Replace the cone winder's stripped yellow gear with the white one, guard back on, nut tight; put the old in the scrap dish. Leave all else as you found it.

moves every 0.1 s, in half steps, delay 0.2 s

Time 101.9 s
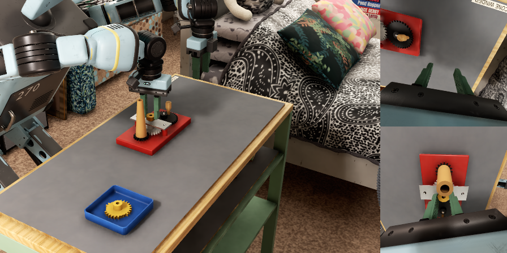C530 R476679573500600500403500526025e414614526 L512665616500600500549500587051e488623687

R500502500500490500500
R500502500500452500500
R500498500500410500500
R500500500500394500500
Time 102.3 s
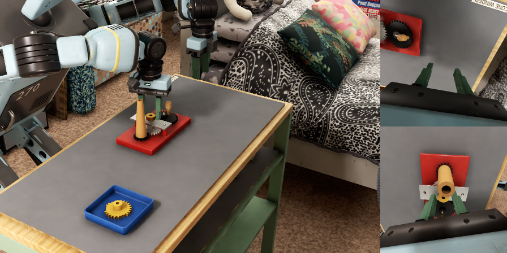C530 R476679572500600500402500518036e414614526 L512665616500600500549500587051e488623687

R500500500500392500500
R500500500500390500500e503514495
R502498500500390500500
R500500500500390500500
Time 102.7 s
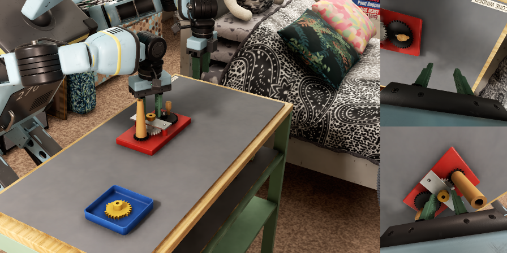C530 R476679573500600500418500442036e415619524 L512665616500600500549500587051e488623687

R500500500500390500500
R500500500500392500500
R500500500502392500500
R500502500502390500500
